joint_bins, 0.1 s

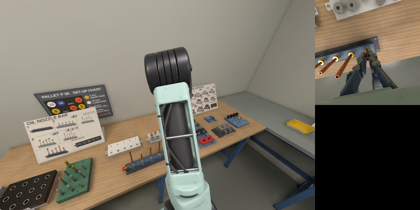R joints -2 26 -26 125 21 33 -39, 393 -130 111, 0 0 -100, 0 -100 0, 9. Torso joints 404. Base. Camera 2 102 739, 77 -31 -55, -37 -93 0

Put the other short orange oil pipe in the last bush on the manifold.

130 130 130 128 130 126 127 0 128 128 128 128
